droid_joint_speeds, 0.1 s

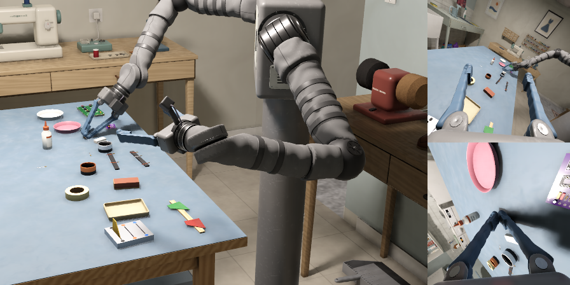R joints 96 29 -138 96 20 -25 -163, 652 -108 15, 60 38 -71, -60 -38 -70, 0. L joints -36 43 50 112 -67 78 -74, 380 438 253, 67 -74 -7, -69 -65 32, 124. Camera 171 1908 765, 3 -93 -36, -100 -3 2

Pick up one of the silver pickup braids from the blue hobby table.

[0.12, 0.00, -0.05, 0.08, 0.07, 0.00, 0.00, 1.00, 0.00, 0.00, 0.00, 0.00, 0.00, 0.00, 0.00, 0.00]
